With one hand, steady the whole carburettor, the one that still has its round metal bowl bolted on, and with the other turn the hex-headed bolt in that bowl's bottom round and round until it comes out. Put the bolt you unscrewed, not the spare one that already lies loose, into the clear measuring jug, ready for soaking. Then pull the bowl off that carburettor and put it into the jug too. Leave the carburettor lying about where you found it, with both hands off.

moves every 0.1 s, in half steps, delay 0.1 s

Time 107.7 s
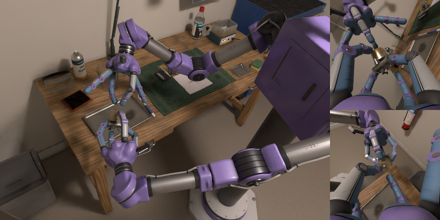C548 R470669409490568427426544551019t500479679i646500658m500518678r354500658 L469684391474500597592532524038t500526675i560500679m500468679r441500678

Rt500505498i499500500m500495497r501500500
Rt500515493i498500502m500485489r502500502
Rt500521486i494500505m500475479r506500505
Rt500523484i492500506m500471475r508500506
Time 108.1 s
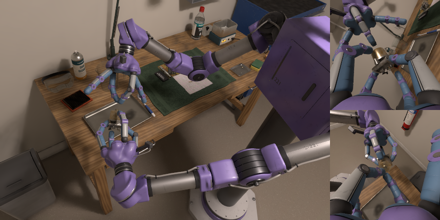C548 R470669409490568427426544551000t500489673i644500659m500504670r356500659 L469684391474500597592532524038t500526675i560500679m500468679r441500678

Rt500492506i503500497m500515509r497500497
Rt500491504i505500496m500512507r493500494
Rt500490505i507500494m500515508r490500491
Rt500496502r495500496
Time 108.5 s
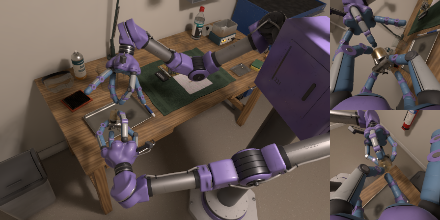C548 R470669409490568427426544551010t500483677i644500659m500512676r360500662 L469684391474500597592532524038t500526675i560500679m500468679r441500678

Rr495500496
Rt500501500
R499506494498498500500t500501500
R497512486t500502500m500499500
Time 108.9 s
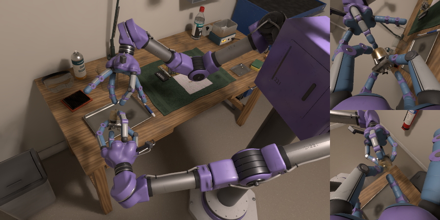C548 R470669408490568427426544551018t500481679i646500658m500518679r355500659 L469684391474500597592532524038t500526675i560500679m500468679r441500678

R498516482498498500500t500501500r499500499
R498514482498498500500
R499512488
R498508492
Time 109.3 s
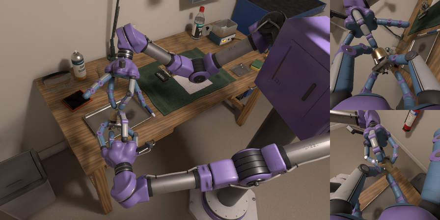C548 R470673405491567426425545549016t500482679i646500657m500517679r354500658 L469684391474500597592532524038t500526675i560500679m500468679r441500678

R499504494
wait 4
R500500498
R501502496t500500501
R501504494
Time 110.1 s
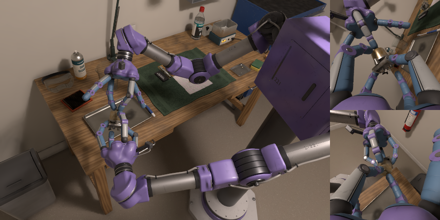C548 R470673404491567426425544549015t500482678i646500657m500517679r354500657 L469684390474500597592532524038t500526675i560500679m500468679r441500678

R500506492t500499501
R498508490
R498510490
R498510490t500497501
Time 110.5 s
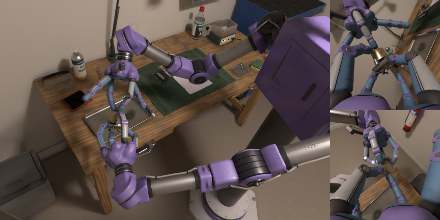C548 R470674403491567426425544549014t500484678i646500657m500517679r354500657 L469685390474500597592532525038t500525675i560500679m499468679r441500678

Rm501501500
R500508492
Rt500497502
Rm501501501
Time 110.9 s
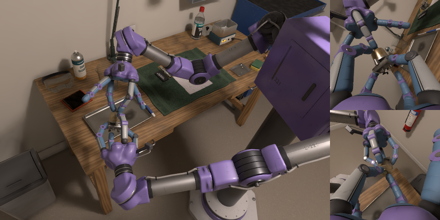C548 R470674403492567426425545549014t500484678i646500657m500517678r354500657 L469685389474500597592532525038t500525675i560500679m499468679r441500678

hold
R499508494t500496502
hold
R498508492t500503501m501496500
R500510490
R499512488t500504500m500495500
R499516488t500504500m500494500
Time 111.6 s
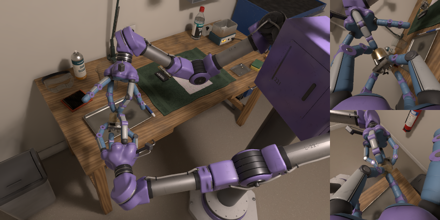C548 R470674402492567426425545549011t500486679i646500657m500516679r354500657 L469686389474500596592532525038t500525675i560500679m498468679r441500678

R499516486t500505500m500499499
R500516484
R498516484t500505500
Rt500504497i499500501m501489495r501500501
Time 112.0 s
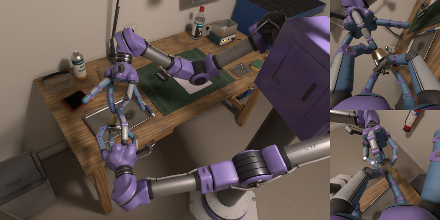C548 R469675401491567426425544549007t500490679i646500657m499517680r354500657 L469686389474501596592532525038t500526675i560500679m496468679r441500678

R499516488i497500503r503500503
Rt500502498i496500504r504500503
Ri495500504r503500502
R502514489
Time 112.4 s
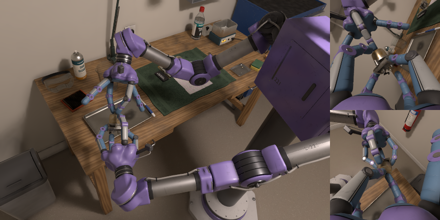C548 R469675401491567426425544549004t500491677i644500660m498515679r357500660 L469686388474501596592532525038t500526675i560500679m495468679r441500678

Ri499500501r502500502
Ri499500501r503500502
hold
Ri499500500
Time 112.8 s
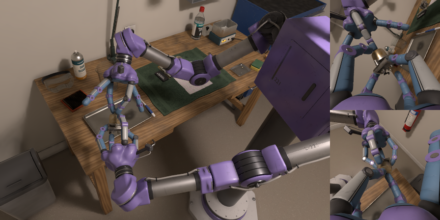C548 R469675401491567426425544549003t500492678i641500662m499515679r360500662 L469686389474501596592532525038t500526675i560500679m495468679r441500678

hold
Ri500500499
hold
hold
